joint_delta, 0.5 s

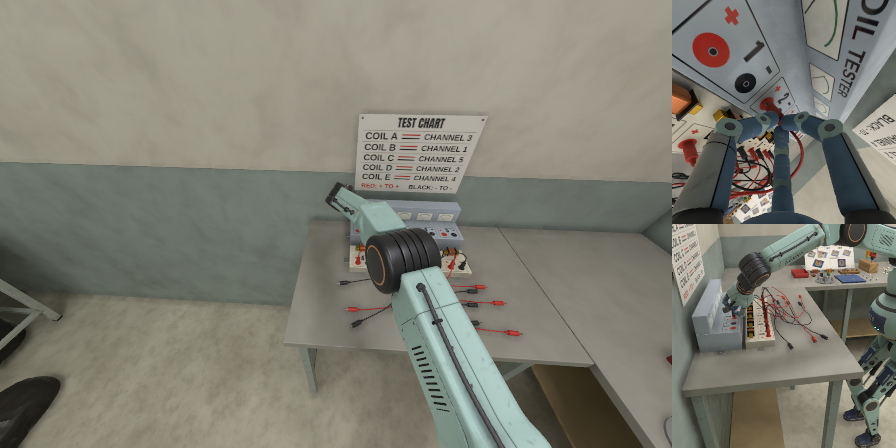R joints -20 60 44 -51 68 100, 721 84 119, 36 -61 -71, 34 -63 70, 4, tips 0 -16 147, 7 1 142, -8 1 142. Torso joints 282. Base. Camera 56 215 691, 75 5 -66, 6 -100 0

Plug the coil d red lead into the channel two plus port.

R498515499497493512501t500501500i486496491m515496491 B500500500
